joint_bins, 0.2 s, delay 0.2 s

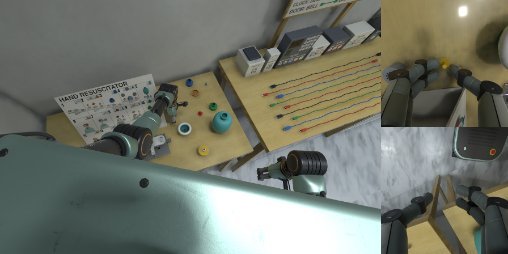R joints -27 15 128 13 -100 -90, 270 -276 885, 0 0 -100, -16 99 0, 35, tips 0 -27 146, 12 25 146, -12 25 146. L joints 26 -5 44 -4 -70 23, 525 192 740, 0 0 -100, -94 -33 0, 16, tips 0 17 145, 12 -16 147, -12 -16 147. Torso joints 834. Base. Camera 112 11 1573, 41 8 -91, 20 -98 0

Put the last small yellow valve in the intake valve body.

128 128 128 128 128 128 71 128 128 128 128 128 128 128 128 128 128 128 128 128 128 128 9 128 127 128 128 128 128 128 128 128 128 128 128 128
